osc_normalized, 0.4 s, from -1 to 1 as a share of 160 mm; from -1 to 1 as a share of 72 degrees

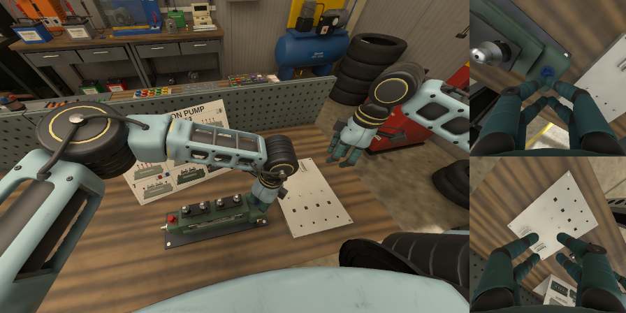R 344 -383 226, 0 0 -100, -79 61 0, 26, tips 19 -21 131, 19 21 131, -19 21 131, -19 -21 131. L 297 -145 130, 0 0 -100, 60 -80 0, 0, tips 19 3 131, 19 -9 132, -19 -6 131, -19 6 132. Base. Head -13 52. Camera 126 -19 597, 61 -14 -78, -22 -98 0

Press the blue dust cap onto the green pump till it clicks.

[0.000, 0.000, 0.000, 0.000, 0.000, 0.000, 0.54, 0.000, 0.000, 0.000, 0.000, 0.000, 0.000, 0.000, 0.000, 0.000, 0.000, 0.000, 0.000, -0.002, 0.001, -0.057, 0.000, 0.000, 0.000, 1.00, 0.000, 0.000, 0.000, 0.000, 0.000, 0.000, 0.000, 0.000, 0.000, 0.000, 0.000, 0.000, 0.000, 0.000, 0.000, 0.000, 0.000]
